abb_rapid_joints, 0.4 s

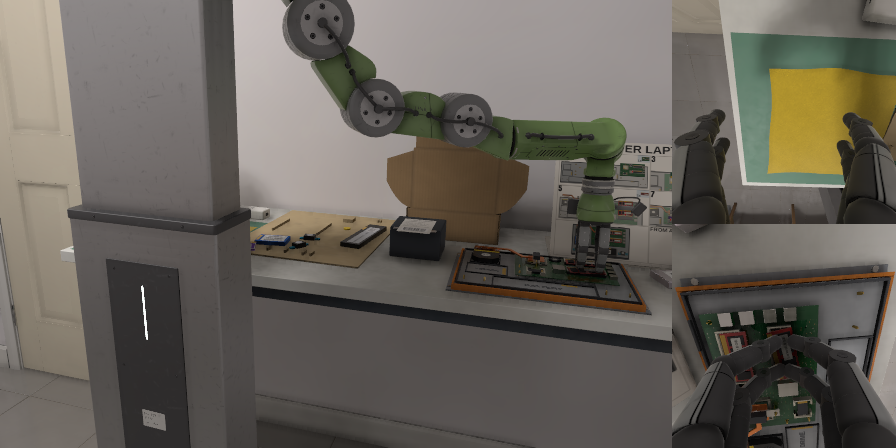R joints 60 36 35 18 142 108 -94, 351 -702 843, -5 -2 -100, -100 1 5, 5, tips 19 -9 145, 18 12 146, -18 6 143, -18 -5 145. L joints 30 -23 76 65 105 165 168, 406 384 935, 0 0 -100, 5 -100 0, 126, tips 18 74 147, 18 -74 147, -18 -74 147, -18 74 147. Torso joints 714. Base. Camera -844 -563 1220, 91 32 -26, 33 -94 1
T_ROB_R: MoveAbsJ [60.4,35.8,34.6,17.8,142.4,107.7,-94.0], vmax, fine, tool0;
T_ROB_R: g_MoveTo 4.5;
T_ROB_R: Set_thumb [18.6,-8.9,144.7];
T_ROB_R: Set_index [18.4,11.6,146.4];
T_ROB_R: Set_middle [-18.4,5.8,143.3];
T_ROB_R: Set_ring [-18.4,-4.8,145.0];
T_ROB_L: MoveAbsJ [30.1,-23.5,76.5,65.4,105.2,164.6,167.8], vmax, fine, tool0;
T_ROB_L: g_MoveTo 126.1;
T_ROB_L: Set_thumb [18.4,74.0,146.6];
T_ROB_L: Set_index [18.4,-74.1,146.5];
T_ROB_L: Set_middle [-18.4,-74.1,146.5];
T_ROB_L: Set_ring [-18.4,74.1,146.5];
Set_torso [714.1];
Set_base [0.0,0.0,0.0];

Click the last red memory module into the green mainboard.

T_ROB_R: MoveAbsJ [60.7,35.2,35.6,18.2,142.3,108.5,-92.8], vmax, fine, tool0;
T_ROB_R: g_MoveTo 0.0;
T_ROB_R: Set_thumb [18.6,2.3,139.6];
T_ROB_R: Set_index [18.4,-10.6,135.0];
T_ROB_R: Set_middle [-18.4,-8.2,136.3];
T_ROB_R: Set_ring [-18.4,14.2,134.7];
T_ROB_L: MoveAbsJ [30.2,-23.5,76.5,65.4,105.2,164.6,167.8], vmax, fine, tool0;
Set_base [0.1,0.0,0.0];
